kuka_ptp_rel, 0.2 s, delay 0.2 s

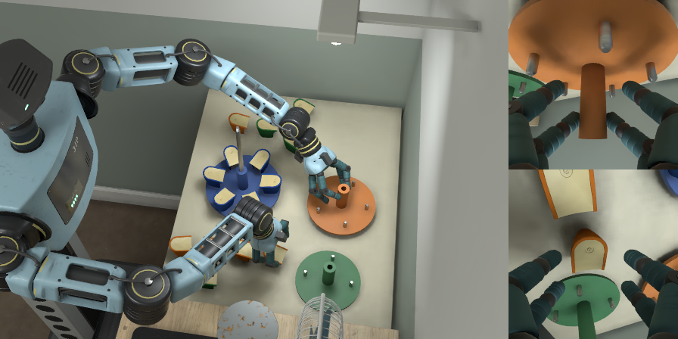R joints 79 7 -99 67 -101 64 165, 548 38 81, 18 15 -97, 19 96 18, 60, tips 19 -38 131, 19 38 131, -19 38 131, -19 -39 131. L joints 66 40 -87 59 -80 28 62, 690 229 74, 59 -39 -71, 56 83 0, 55, tips 18 36 131, 19 -36 131, -19 -20 130, -19 19 129. Torso joints 759. Base. Camera 671 -664 1537, -12 53 -84, 99 16 -4

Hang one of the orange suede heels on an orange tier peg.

R: PTP_REL {A1 0.06, A2 0.05, A3 0.02, A4 0.12, A5 0.00, A6 0.05, A7 0.06}
R: GRIP(60.3)
L: PTP_REL {A1 3.61, A2 6.56, A3 0.87, A4 8.88, A5 1.88, A6 5.45, A7 -1.99}
L: GRIP(55.6)
